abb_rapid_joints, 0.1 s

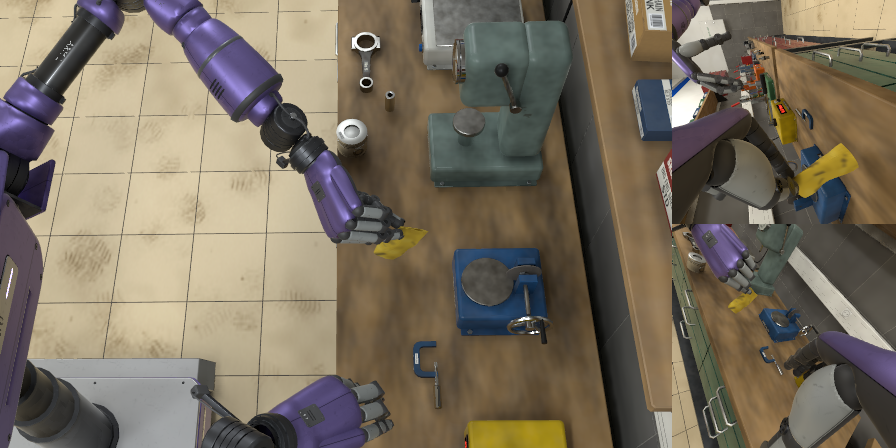R joints 96 41 -68 107 78 -79 30, 763 -169 242, 1 0 -100, 82 58 0, 168, tips 26 -19 216, 37 183 218, 7 183 219, -22 184 213, -49 181 180. L joints 129 52 -136 108 35 -1 -1, 916 292 168, 87 -4 -49, 4 100 0, 0, tips 26 -66 219, 29 -92 220, 11 -79 110, -18 -76 98, -39 -74 89. Torso joints 390. Camera 849 -521 1728, -4 47 -88, 100 1 -4
T_ROB_R: MoveAbsJ [96.5,41.1,-68.1,106.8,78.5,-79.4,30.3], vmax, fine, tool0;
T_ROB_R: g_MoveTo 168.0;
T_ROB_R: Set_thumb [26.2,-18.5,216.2];
T_ROB_R: Set_index [36.9,182.5,218.3];
T_ROB_R: Set_middle [7.0,183.3,219.2];
T_ROB_R: Set_ring [-21.9,184.0,212.8];
T_ROB_R: Set_little [-49.1,180.9,180.0];
T_ROB_L: MoveAbsJ [129.2,51.6,-136.3,107.6,35.0,-1.1,-0.5], vmax, fine, tool0;
T_ROB_L: g_MoveTo 0.0;
T_ROB_L: Set_thumb [26.3,-66.5,218.6];
T_ROB_L: Set_index [28.7,-92.3,220.2];
T_ROB_L: Set_middle [11.2,-78.7,109.6];
T_ROB_L: Set_ring [-17.8,-75.5,98.2];
T_ROB_L: Set_little [-38.7,-73.6,89.4];
Set_torso [390.5];

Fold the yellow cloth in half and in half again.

T_ROB_R: Set_thumb [26.1,-18.5,216.2];
T_ROB_R: Set_index [36.9,182.3,218.3];
T_ROB_R: Set_middle [6.9,183.1,219.3];
T_ROB_R: Set_ring [-22.0,183.8,212.8];
T_ROB_R: Set_little [-49.1,180.7,180.0];
T_ROB_L: MoveAbsJ [120.9,56.3,-126.6,109.4,33.1,-6.3,-0.9], vmax, fine, tool0;
T_ROB_L: Set_thumb [27.3,-79.6,214.7];
T_ROB_L: Set_index [30.6,-80.7,216.3];
T_ROB_L: Set_ring [-18.1,-75.3,98.2];
T_ROB_L: Set_little [-37.8,-73.6,89.5];
